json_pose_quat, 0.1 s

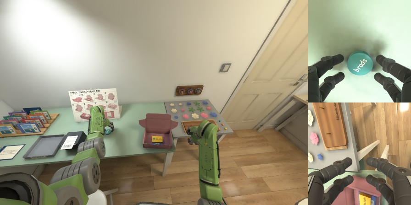R 519 -228 149, 41 0 -91, -91 0 -41, 23, tips 18 -20 147, 18 19 146, -18 19 146, -18 -20 146. L 606 446 27, 5 3 -100, -49 87 0, 56, tips 19 36 146, 18 -36 146, -18 -36 146, -18 36 147. Base. Camera 119 7 799, 75 5 -66, 6 -100 0
{"right": {"position": [0.519, -0.228, 0.149], "rotation": [0.146, -0.692, 0.692, -0.147], "gripper": 0.023, "thumb": [0.018, -0.020, 0.147], "index": [0.018, 0.019, 0.146], "middle": [-0.018, 0.019, 0.146], "ring": [-0.018, -0.020, 0.146]}, "left": {"position": [0.606, 0.446, 0.027], "rotation": [0.028, -0.256, 0.966, 0.007], "gripper": 0.056, "thumb": [0.019, 0.036, 0.146], "index": [0.018, -0.036, 0.146], "middle": [-0.018, -0.036, 0.146], "ring": [-0.018, 0.036, 0.147]}, "base": [0.000, 0.000, 0.000]}

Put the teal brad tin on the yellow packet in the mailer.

{"right": {"index": [0.018, 0.020, 0.146], "middle": [-0.018, 0.020, 0.146]}, "left": {"position": [0.607, 0.446, 0.015], "rotation": [0.031, -0.256, 0.966, 0.007], "gripper": 0.034, "thumb": [0.019, 0.024, 0.146], "index": [0.018, -0.024, 0.146], "middle": [-0.018, -0.024, 0.146], "ring": [-0.018, 0.024, 0.147]}}
